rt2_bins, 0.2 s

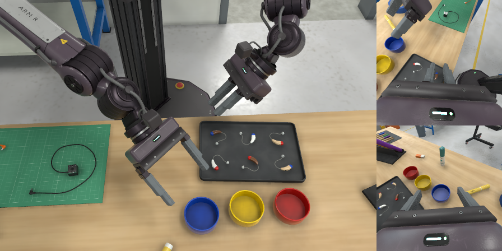R 562 -464 112, 82 0 -57, 0 -100 0, 92. L 486 -274 114, -31 -64 -71, -90 43 0, 20. Camera 756 -675 702, -39 43 -81, 74 67 0

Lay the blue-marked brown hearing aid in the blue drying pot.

0 128 128 113 128 128 128 42 128 128 114 128 128 128 208
